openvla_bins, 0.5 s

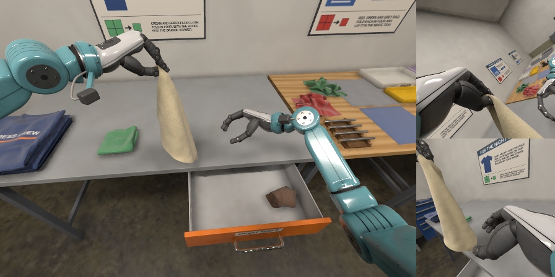R 70 -17 582, -78 58 24, -37 -73 57, 45, tips 15 17 124, 21 77 125, 4 77 126. L -111 -167 428, 54 17 82, -48 86 14, 0, tips 16 -39 124, 22 -50 126, 4 -44 124. Base. Head -6 46. Camera 1408, 0 -70 -72

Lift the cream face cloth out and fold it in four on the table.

126 124 133 123 121 122 121 128 128 128 128 128 128 128 128 128 137 136 120 125 166 171 0 128 128 128 128 128 128 128 128 128 128 128 128 128 128
